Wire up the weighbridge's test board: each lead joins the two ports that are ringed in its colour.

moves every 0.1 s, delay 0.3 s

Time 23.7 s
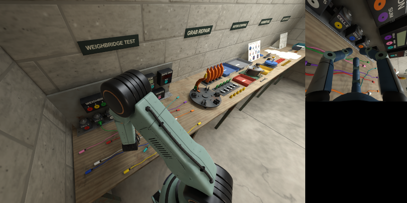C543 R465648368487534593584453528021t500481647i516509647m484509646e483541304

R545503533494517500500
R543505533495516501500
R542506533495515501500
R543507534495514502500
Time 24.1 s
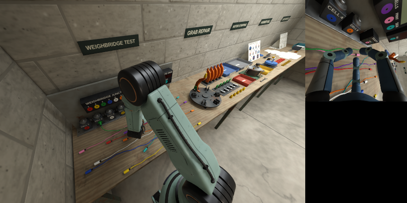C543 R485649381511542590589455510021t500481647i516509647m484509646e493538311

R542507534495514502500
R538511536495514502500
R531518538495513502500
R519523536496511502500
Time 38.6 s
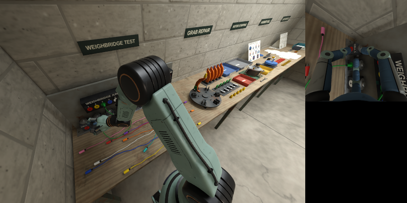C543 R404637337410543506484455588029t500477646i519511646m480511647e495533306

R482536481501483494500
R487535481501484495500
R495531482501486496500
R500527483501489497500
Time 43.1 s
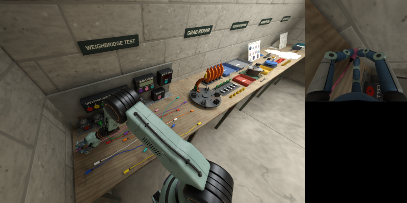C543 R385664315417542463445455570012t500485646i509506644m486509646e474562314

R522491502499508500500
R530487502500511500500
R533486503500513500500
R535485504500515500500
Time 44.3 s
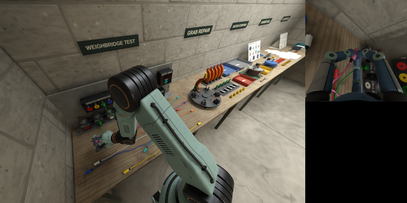C543 R415649322410542513492455589009t500486645i507504643m488510645e488538305

R510490510500519500500
R510490510500520500500
R511491510500520500500
R514491512500519500500
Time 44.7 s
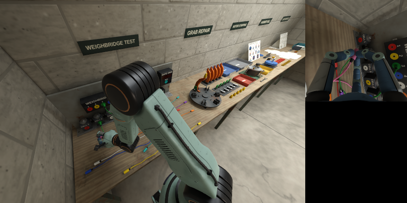C543 R420645326416542535514455588008t500486645i506504642m488510646e488534300

R516491514500519500500
R519492516500520500500
R521493516500520500500
R525493518500520500500t500507497i498499500m507492496
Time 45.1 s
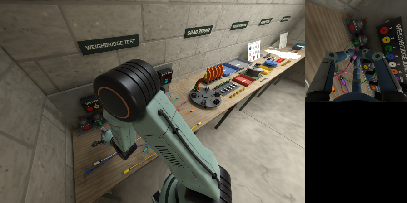C543 R426641332429542557538455581008t500486645i506504642m488510646e488530293

R529494520500519500500
R533494523500520500500
R534494524500520500500
R535495525500519500500
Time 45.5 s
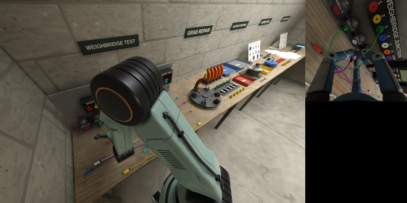C543 R437638340448542575560455566008t500486645i506503643m488509646e490527289

R536495525500519500500
R536494525500520500500
R536494525500520500500
R536495526500519500500
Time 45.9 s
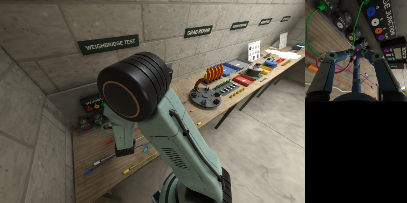C543 R455635352474542587578455545008t500486646i506503643m488509646e494525290

R537495526500519500500
R537497523500520500500
R537500519499520499500
R537504513499519500500i500498499m507492495
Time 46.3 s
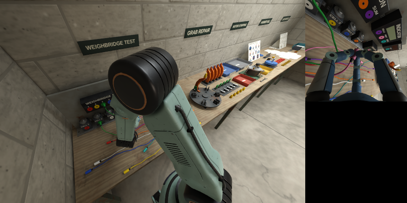C543 R469633362497542591586455524008t500486646i506503643m488509646e497524293

R537507509498519500500
R539511504498519500500t500506497i501499500m505493496
R539514498497519501500t500507497i500499500m506492496
R539519492497519502500t500508496i499500499
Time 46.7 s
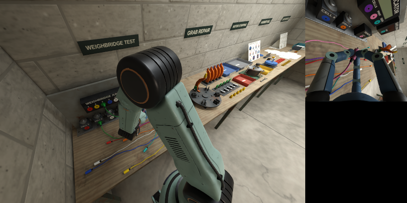C543 R486634369522544587590456499008t500486646i506503643m488509646e499525297

R540523487496519502500
R540524484496519502500
R540525483496519503500
R540526482496519504500
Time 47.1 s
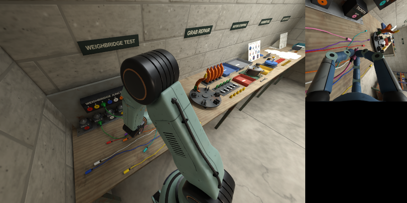C543 R504641367545548576587457476008t500487645i506503643m487509646e499528302

R541527482496519504500
R541526483496518503500
R539525483497517503500
R535523484497516504500
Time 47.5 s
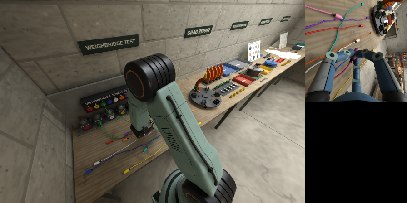C543 R524653358563555555578459453008t500487645i506503642m487509646e499534311

R529522487498514504500t500506497i501500501m506492496
R521524491499510502500i502501501m505492496
R511524496499505501500t500504498i505503503m502494498
R504521499t500503499i503502502m501495499
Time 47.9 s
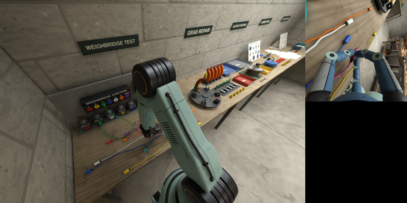C543 R540664351570560537567461437008t500487645i506503642m487509646e502539320

R501516499
R500508500500500500500t500503499m503496498
R500503500i499500499
Rt500503499i498499499m503493498
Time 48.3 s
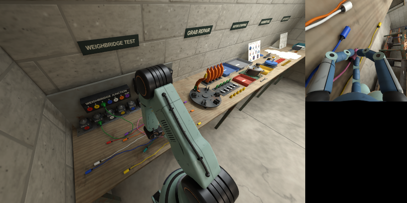C543 R543673350572561534564461434011t500486646i510505645m487509646e500547326

Rt500504498i497499498m504492497
Rt500503499m504494498
Rt500501499i499500500m501498499
Rt500499500i502501501m499501500
Rt500498500i503501501m498501500
R500501500
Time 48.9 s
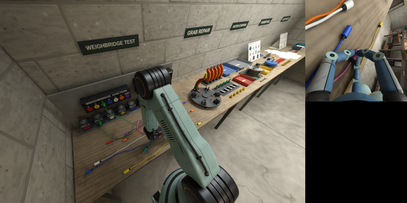C543 R543673350572561534564461434009t500488645i508505643m488510646e500548327

R500494499
R499485500t500498501
R496477506
R492472513t500498501i502502501m500498501
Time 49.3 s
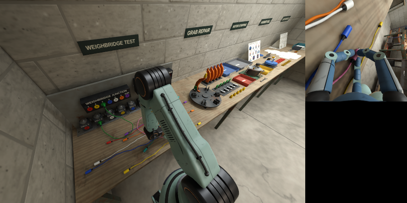C543 R543673350572561534564461434012t500487644i511505644m487512645e500548327

R485471524501501499500t500497501i503503501
R478472533t500497501i504503501m499498500
R473478540500501498500i503502501m499499500
R471486543501502498500i502501501
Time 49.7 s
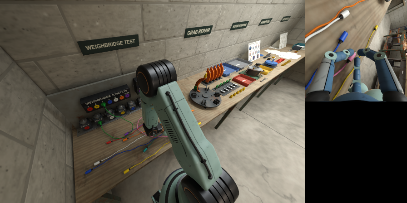C543 R540663354572561533564461434015t500485645i512506645m485511646e504538320

R469494545501502498500
R468499546t500499500
R470508544501501499500
R474516540501501499500
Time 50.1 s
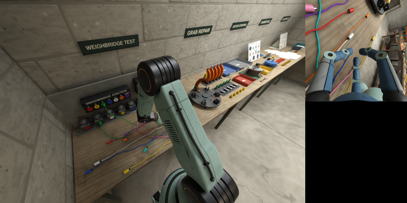C543 R530655369574559532562460432019t500482646i515509646m485510646e504538320

R478523534
R483524527
R488522520
R493517513
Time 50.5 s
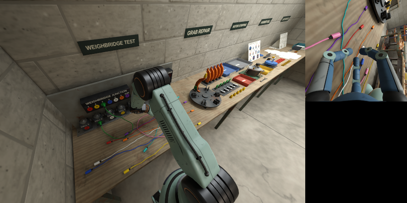C543 R517658387576558530559459430020t500482646i516509646m485509646e498550327

R497509506501500500500
R499503502
hold
hold
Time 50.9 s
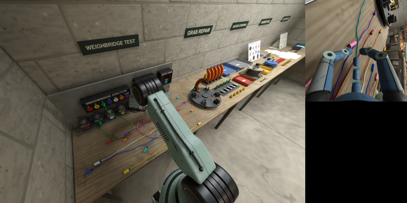C543 R512667396576558530559459430020t500482646i516509646m485509646e495562333

R503500504500501500500
R506500508500504500500
R507500509500505500500
R506501509500505500500
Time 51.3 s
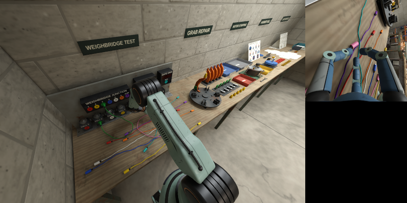C543 R511668397576557530558459430020t500482646i516509646m485509646e494563333

R506504508500504500500
R505507507500503500500
R503511504
R501513501
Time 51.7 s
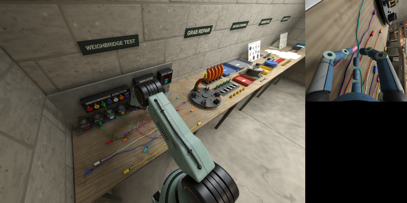C543 R514668401578557525553459426020t500482646i516509646m485509646e496566336

R500512499
R500510498
R500507498m497499501
hold
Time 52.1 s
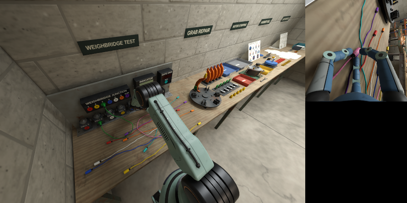C543 R515673402579557523552459425019t500482646i516509646m486510646e496572338

Rt500497502m494498501
Rt500496503m493497502
Rt500500502i496498500m499495501
Rt500502501m500496501
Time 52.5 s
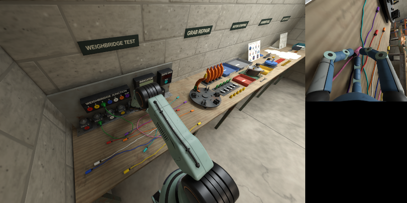C543 R515673402579557523552459425017t500484645i516509646m488511645e496572338

Rt500502501i496498500m501495501
R502505500500501500500t500502501i496498500m501495500
Rt500500501i496498500m501494500
Rt500496501i496497500m502494500
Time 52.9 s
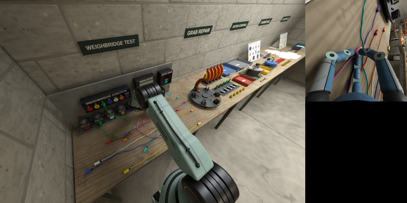C543 R515674402579557523552459425011t500488645i512507646m490510646e496572338

Rt500498501i499499500m498496500
Rt500501500i496498497m501494498
R501503500500500499500
R501502500501500495500
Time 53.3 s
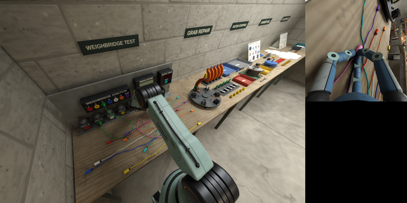C543 R515674402579557523551459424006t500489645i510505647m493509647e496572339

R500500500502500491500
R499496500503500489500
R499493500503500489500
R500489500502500493500
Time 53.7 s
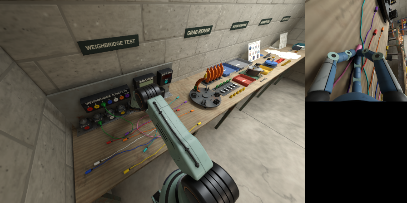C543 R515674401581553523549458424004t500489646i509505645m493508645e495574338

R500486500t500502499
R500483499
R500482499
R500488500
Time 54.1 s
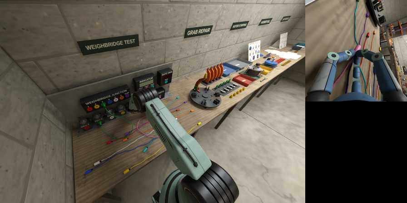C543 R515669402587542525544455423003t500489646i507504644m492506646e493578338

hold
hold
hold
hold
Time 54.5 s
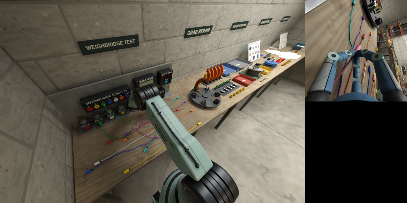C543 R515664402587542525544455423003t500489646i507504644m492506646e493573337

R502498501501496500500
R505497501501492500500
R507495502500489500500
R508495503500488500500
R509494503500485500500
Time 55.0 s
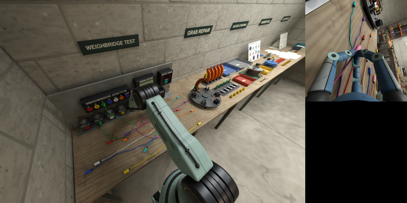C543 R516663402586542529547455424003t500489646i507504644m492506646e493572336

R511493503500483500500
R511492503499483501500
R512493504499482501500
R511493504500482500500
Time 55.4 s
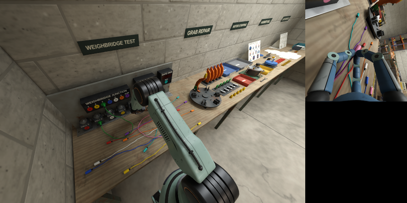C543 R519661404579542545562455435003t500489646i507504644m492506646e496564334

R510493504500482500500
R510493504499482500500
R510493505499481501500
R510493505500481501500
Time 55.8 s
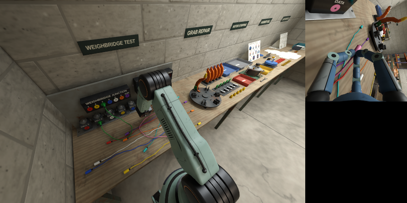C543 R523658406563543564577455454003t500489646i507504644m492506646e502554332

R509494505500482500500
R509494505499482500500
R509494506499482500500
R509496505499481500500
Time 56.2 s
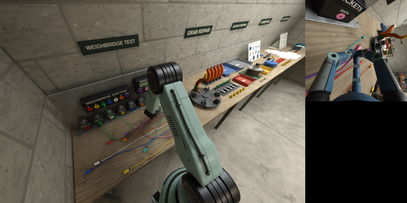C543 R527655408543544579587456478003t500489646i507504644m492506646e510546331

R508498505500481500500
R507500505500482500500
R507501506499482500500
R507503506499481500500
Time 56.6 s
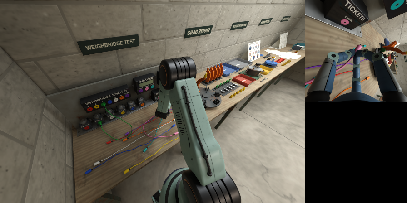C543 R530653411517546587589456506003t500489646i507504644m492506646e523541332

R507504505499480500500
R507506505500481500500
R507508505500481500500
R506510505499481500500
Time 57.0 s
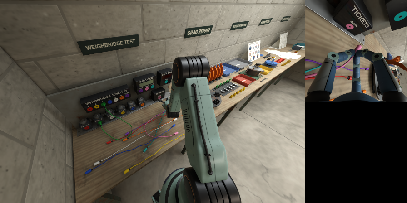C543 R532654413496547588586456527003t500489646i507504644m492506646e532541333

R504511507499482500500
R500513512500484500500i498499500m503497499
R496515517500485499500t500503498m503497498
R492515519500489499500t500502499i499500500m502498499
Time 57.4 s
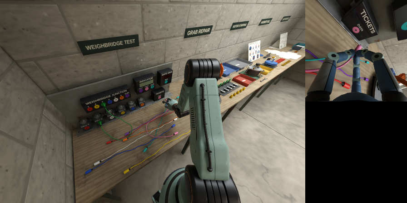C543 R534658415472547584575457550003t500489646i507504644m492506646e544544337

R490513519500492500500
R490510517500495500500
R493507513500497500500
R496504507
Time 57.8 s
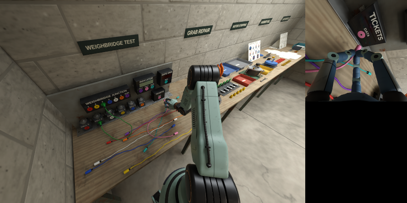C543 R531664422457548577564456563003t500489646i506503645m492506646e550552342

hold
hold
hold
hold
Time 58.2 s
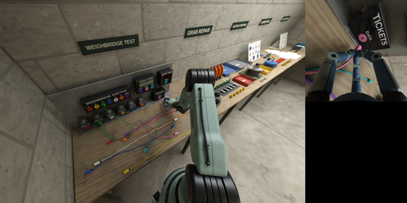C543 R528667427454548575562456566003t500489646i506504645m492506646e549557345

R497500503499499500500
R494500507499498499500
R492500510499498499500
R491500511499498500500
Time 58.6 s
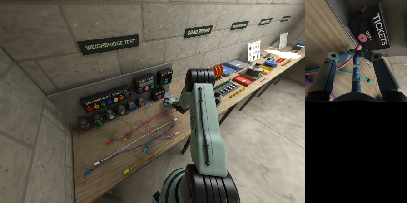C543 R528667427454548575561456566003t500489646i506504645m492506646e549557345

R492500510
R494500509500499500500
R495499508
R496499507
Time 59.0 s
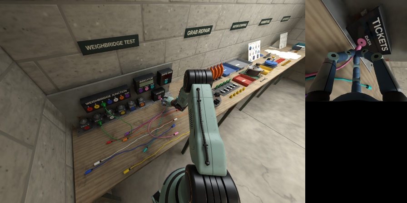C543 R524667431452549573559457568003t500489646i506504645m492506646e547559346

R497499504
hold
hold
Ri499499500m504498498
